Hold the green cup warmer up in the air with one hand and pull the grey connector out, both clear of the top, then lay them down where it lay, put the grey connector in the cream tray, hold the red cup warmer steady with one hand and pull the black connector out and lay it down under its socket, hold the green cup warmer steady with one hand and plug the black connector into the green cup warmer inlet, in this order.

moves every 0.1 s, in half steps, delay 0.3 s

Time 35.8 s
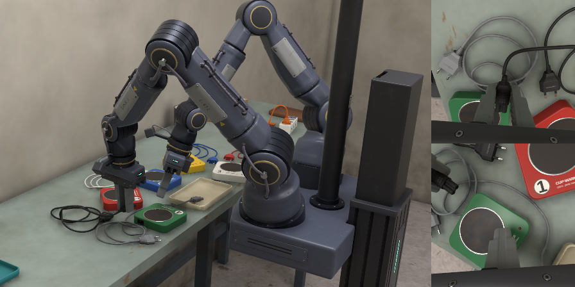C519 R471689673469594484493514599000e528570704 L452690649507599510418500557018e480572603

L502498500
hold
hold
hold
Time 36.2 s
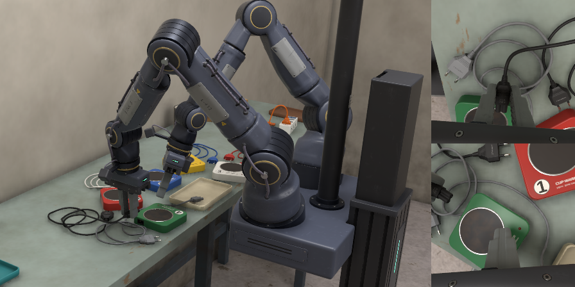C519 R471689673469594484493514599000e528570705 L454691647507599510416501554018e480572602

hold
R502514500 L507508507500498500500
R504528500500502500500 L511518513
R504534500 L511526513500498500500
R504530500 L509526511
R504522500500500498500 L505524507
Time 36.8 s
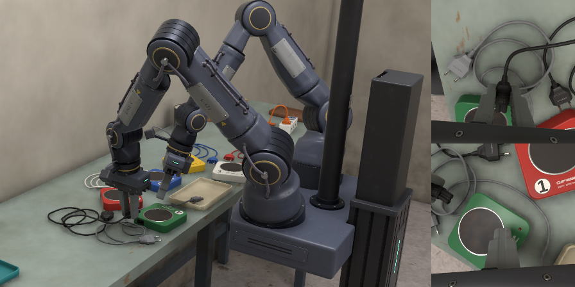C519 R471691673469594484493514599000e528570704 L455692647507599510415501553018e480572603

R502516502 L504520502
R502514502 L502516502
R504520502 L502514500
R504524504500500498500
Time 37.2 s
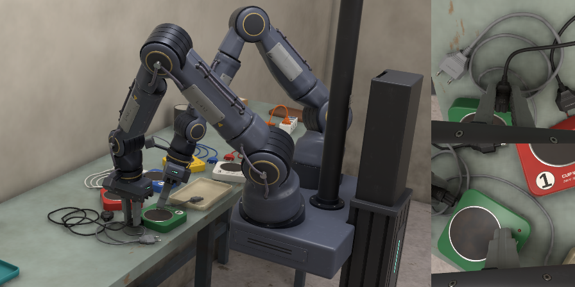C519 R471697673470594485494514599000e524574701 L456698649507599510415501552018e476575606

R504528504 L500502500
hold
hold
hold
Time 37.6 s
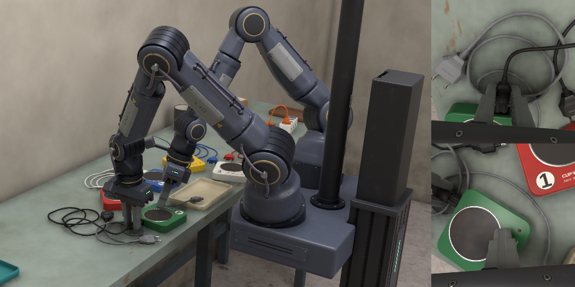C519 R471697673470594485494514599000e524574701 L456701649507599510415501553018e474577607

hold
hold
L500498502
hold
L500498502
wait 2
R504530504 L502498502
R504532504500500496500 L502500504
L503500506500500502500
hold
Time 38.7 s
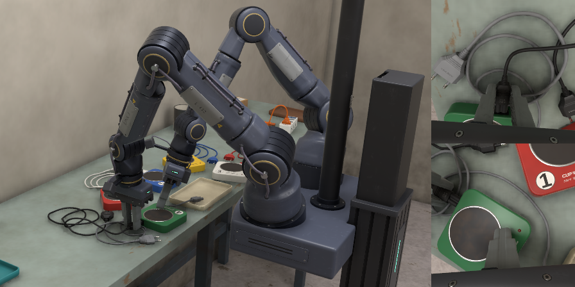C519 R471697673470594485494514599000e524574702 L456701649507599510415501553018e474577607

L504502504
L504504504
L503504506
L503500506
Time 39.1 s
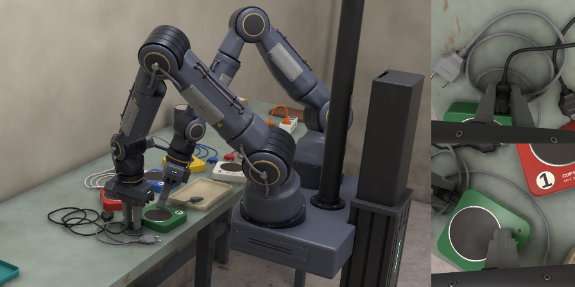C519 R471697673471594485494514599000e523574702 L456701650506599510415500552018e475577608

L505498509
L507498511502500498500
R502532502 L509498515
R502532500498500500500 L511498517
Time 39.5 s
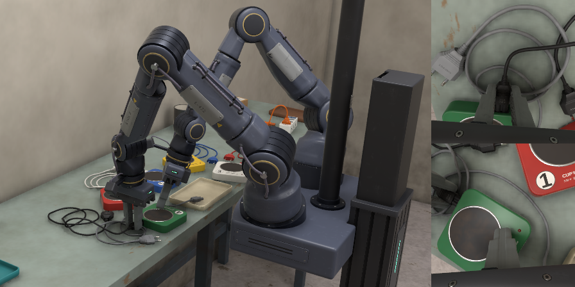C519 R471697673471594485494514599000e523574702 L457701651506599510415500552018e474577609

R500532500 L511496517
R500532498 L510496519504500498500
R498532496 L512496521
L514496525506502497500
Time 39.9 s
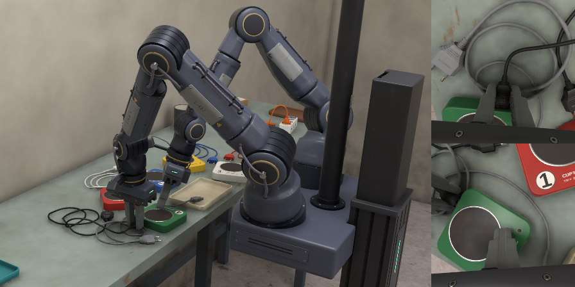C519 R471697673470594484494514599000e523574702 L457701652506599510415500552018e474577610

L516496528
L510496521
R500532498 L509496517504500498500
R500530500 L507496511
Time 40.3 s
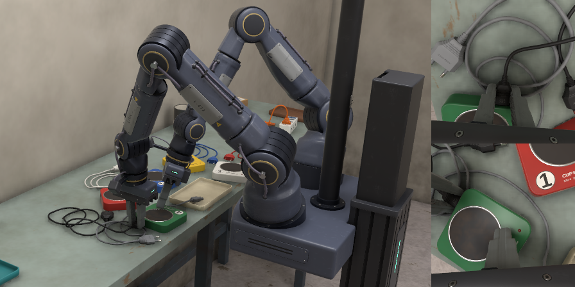C519 R471697673471594485494514599000e523574702 L458701653506599510415500552018e474577611

R502524502 L503498506504500498500
R502520502 L502498502502500500500
R502516502500500500500 L500498498
R502514502 L498498498500500500500
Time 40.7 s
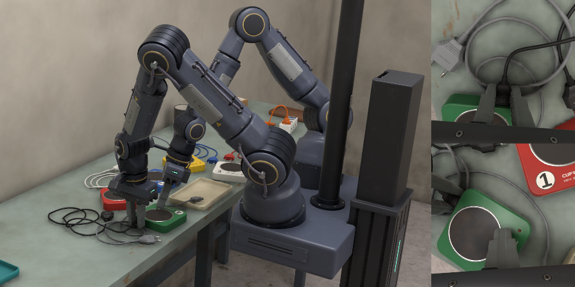C519 R471697673471594485494514599000e524574702 L458701653506599510415500552018e474577611

hold
hold
L502498500
hold
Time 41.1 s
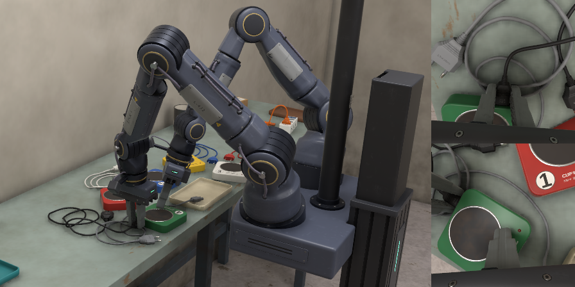C519 R471697673471594485494514599000e524574702 L458701653507599510415500553018e474577611

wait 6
L502498500500500500516
hold
hold
hold
hold
hold
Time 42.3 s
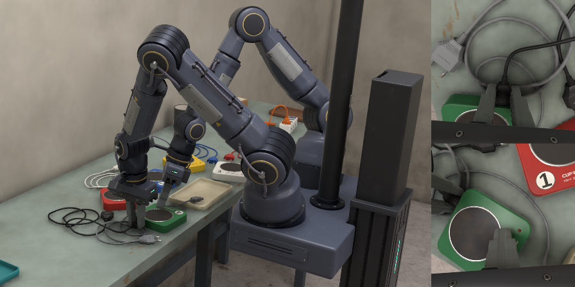C519 R471697673471594485494514599000e524574702 L458701653506599510415500553018e474577611

hold
R502510502 L500496500
R502504502 L498488498
R504488502 L498470496
R506466505 L500452496
R512440505 L502432498
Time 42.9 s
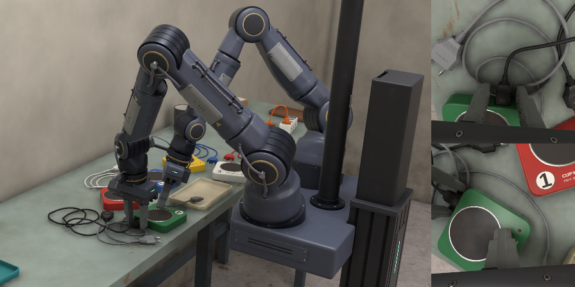C519 R471697673471594485494514599000e524574702 L458701653507599510415500553034e474577611

R516420505 L500418496
R517412508 L500410496
R517414508 L498408496
R515432507 L498420498
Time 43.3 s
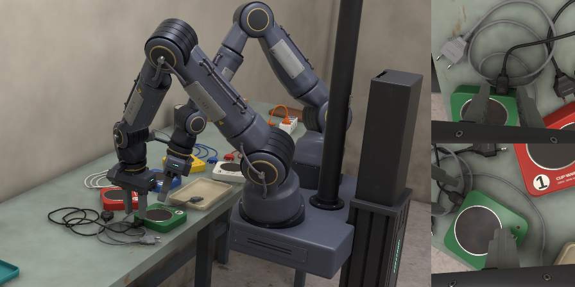C519 R472690674471594485494514599000e528570705 L457692652506599510415500553034e480571606

R510456505 L500442498
R506480503 L500468498
R502492500 L502486500
hold
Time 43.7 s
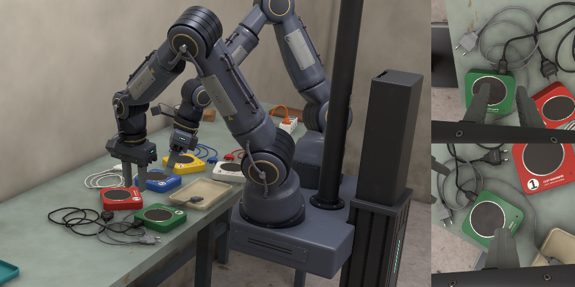C519 R475673675470594485494514599000e541562711 L457673651506599510415500553034e492564600

hold
L502500500
hold
hold
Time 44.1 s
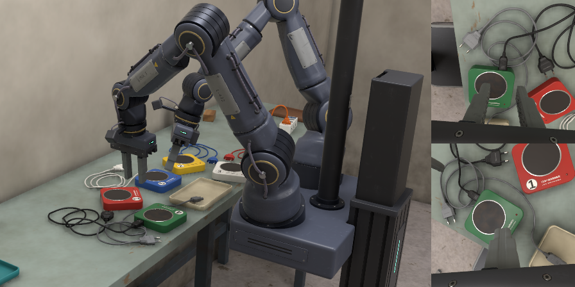C519 R475670675471594485494514599000e543561712 L457669651506599510415500553034e495563599

L502500500
hold
L504500500
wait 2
R504498502500500502538
hold
R502500500
R502500500
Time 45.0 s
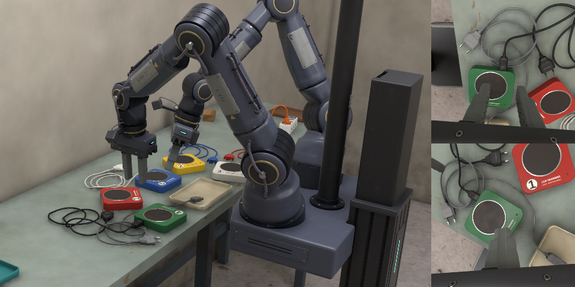C519 R475670675471594485494514599000e542561712 L457669651506599510415500553034e494563599

hold
hold
hold
hold
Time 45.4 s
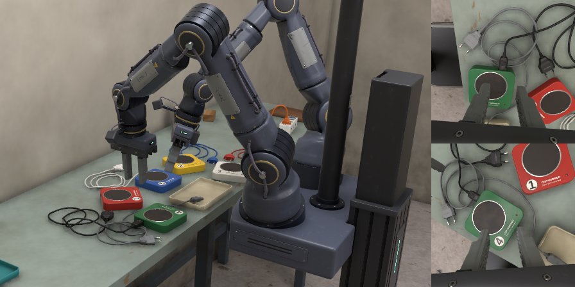C519 R475670675470594485494514599038e543561712 L457669651506599510415500553034e494563599

hold
hold
hold
hold
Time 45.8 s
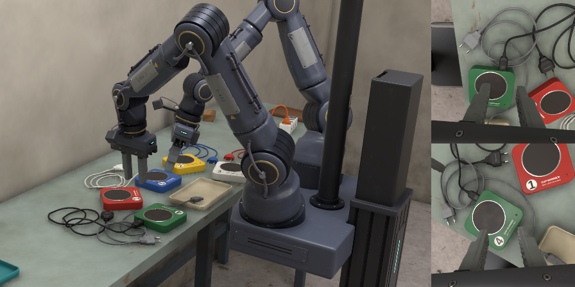C519 R476670675470594485494514599038e543560712 L457669651506599510415500553034e494563599

hold
hold
hold
hold
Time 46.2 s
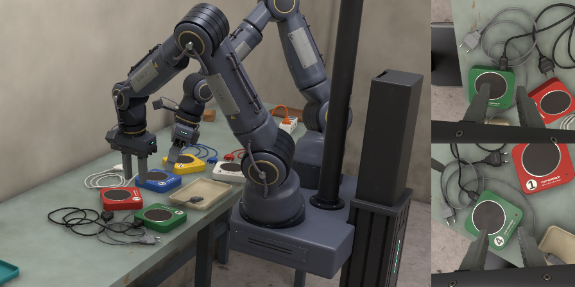C519 R476670675470594485494514599038e543560712 L457669651506599510415500553034e494563599

done
